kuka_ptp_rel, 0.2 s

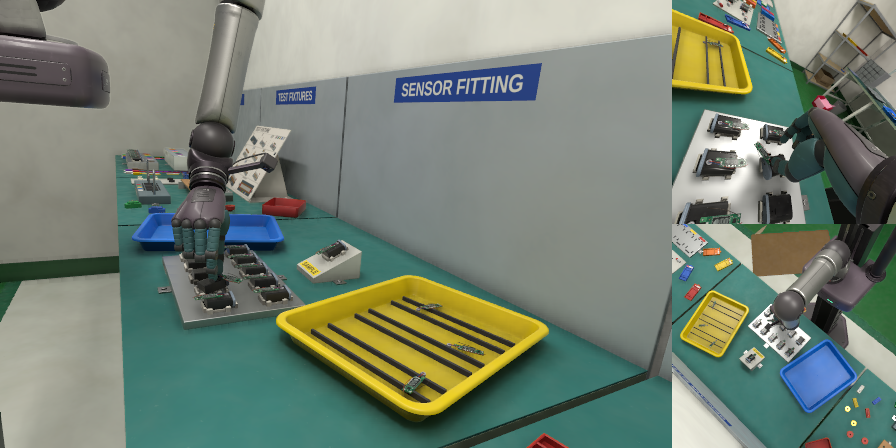R joints -8 72 -6 121 100 -35 25, 296 -133 856, 4 -15 -99, -39 -91 12, 14, tips 15 27 124, 15 67 125, 6 43 74, -10 40 67, -21 39 60. Torso joints 863. Base. Camera 161 -777 1096, 46 86 -23, 89 -46 7

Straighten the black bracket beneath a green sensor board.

PTP_REL {A1 -3.31, A2 1.96, A3 -3.22, A4 3.72, A5 -22.99, A6 -1.13, A7 10.68}
GRIP(16.2)
